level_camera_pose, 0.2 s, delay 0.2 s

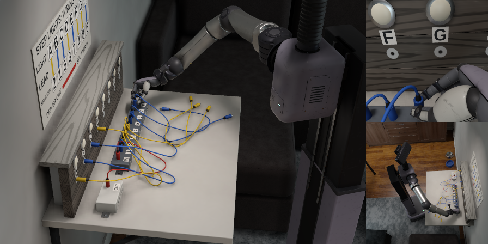R -157 1143 1800, -32 61 -72, -91 1 42, 2, tips 11 29 105, 13 50 107, 5 37 55, -8 35 49. Base. Camera 1213, 1 57 82, 100 -2 0
R461786700468561428409501542002t500500500i500500500m500500500r500500500 B500500500

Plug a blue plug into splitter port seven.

R461786700468561428409501542000t502510497i501490497m499500500r500499500
